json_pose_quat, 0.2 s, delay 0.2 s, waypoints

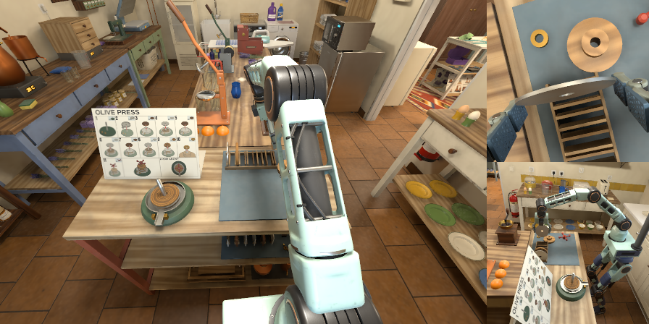R 661 -61 155, -1 -32 -95, -100 5 -1, 105. Base. Camera 2 128 656, 71 -6 -70, -9 -100 0
{"arm": {"position": [0.661, -0.061, 0.155], "rotation": [0.114, 0.679, -0.717, 0.112], "gripper": 0.105}, "base": [0.000, 0.000, 0.000]}

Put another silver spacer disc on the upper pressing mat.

{"arm": {"position": [0.631, 0.004, 0.184], "rotation": [0.010, 0.688, -0.726, 0.011], "gripper": 0.094}}
